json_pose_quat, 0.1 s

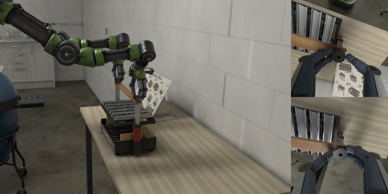R 703 -267 311, 0 0 -100, 27 -96 0, 33, tips 0 -26 145, 12 25 147, -12 25 147. L 702 127 312, 0 0 -100, -21 98 0, 31, tips 0 24 144, 12 -25 146, -12 -24 146. Base. Camera 249 -1731 728, 31 91 -26, 95 -31 2
{"right": {"position": [0.703, -0.267, 0.311], "rotation": [0.002, -0.991, -0.134, 0.000], "gripper": 0.033, "thumb": [0.000, -0.026, 0.145], "index": [0.012, 0.025, 0.147], "middle": [-0.012, 0.025, 0.147]}, "left": {"position": [0.702, 0.127, 0.312], "rotation": [0.003, 0.106, -0.994, 0.001], "gripper": 0.031, "thumb": [0.000, 0.024, 0.144], "index": [0.012, -0.025, 0.146], "middle": [-0.012, -0.024, 0.146]}, "base": [0.000, 0.000, 0.000]}

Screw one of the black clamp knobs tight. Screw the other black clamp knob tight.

{"right": {"position": [0.703, -0.266, 0.312], "rotation": [0.003, -1.000, -0.008, 0.001], "gripper": 0.025, "thumb": [0.000, -0.023, 0.145], "index": [0.012, 0.022, 0.147], "middle": [-0.012, 0.022, 0.147]}, "left": {"position": [0.701, 0.127, 0.312], "rotation": [0.003, -0.008, -1.000, 0.000], "gripper": 0.013, "thumb": [0.000, 0.011, 0.140], "index": [0.012, -0.014, 0.143], "middle": [-0.012, -0.013, 0.143]}}
